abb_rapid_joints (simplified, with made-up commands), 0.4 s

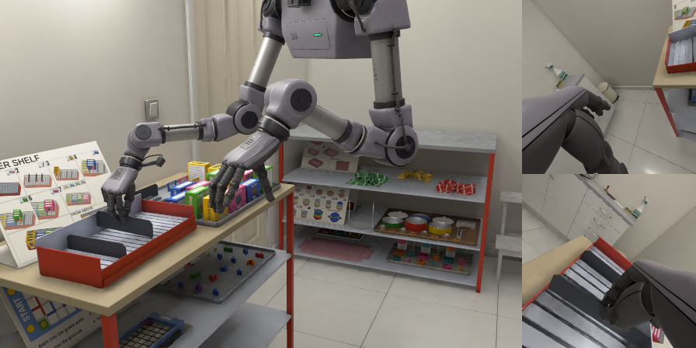R joints 16 3 74 29 -62 -50, 546 -224 103, 3 -2 -100, 74 67 1, 0, tips 15 40 124, 21 54 126, 5 54 125, -12 43 55, -28 40 51. L joints -13 3 133 2 -82 2, 380 280 268, 0 0 -100, -100 0 0, 96, tips 15 12 123, 26 -105 124, 5 -106 125, -16 -106 122, -40 -102 103. Torso joints 737. Base. Camera 727 1148 558, -39 -89 -25, -91 41 -1
T_ROB_R: MoveAbsJ [16.1,2.9,73.6,29.5,-62.0,-50.4], v10, fine, tool0;
T_ROB_R: g_MoveTo 0.0;
T_ROB_R: Set_thumb [14.9,40.3,124.4];
T_ROB_R: Set_index [21.0,53.8,125.9];
T_ROB_R: Set_middle [5.0,54.4,124.8];
T_ROB_R: Set_ring [-11.8,42.8,55.4];
T_ROB_R: Set_little [-27.7,40.1,50.9];
T_ROB_L: MoveAbsJ [-13.5,3.3,132.7,2.1,-82.1,2.3], v10, fine, tool0;
T_ROB_L: g_MoveTo 96.0;
T_ROB_L: Set_thumb [15.0,12.0,123.1];
T_ROB_L: Set_index [25.9,-105.4,124.4];
T_ROB_L: Set_middle [5.0,-106.2,125.3];
T_ROB_L: Set_ring [-16.1,-106.3,121.7];
T_ROB_L: Set_little [-39.7,-102.0,103.2];
Set_torso [736.9];
Set_base [0.0,0.0,0.0];

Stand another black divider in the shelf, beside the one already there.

T_ROB_R: MoveAbsJ [16.5,2.8,71.2,30.0,-60.3,-51.6], v30, fine, tool0;
T_ROB_R: Set_thumb [16.9,58.0,118.1];
T_ROB_R: Set_index [20.0,43.0,121.9];
T_ROB_R: Set_middle [5.0,48.1,121.5];
T_ROB_R: Set_ring [-11.7,42.8,55.3];
T_ROB_R: Set_little [-27.5,40.2,50.9];
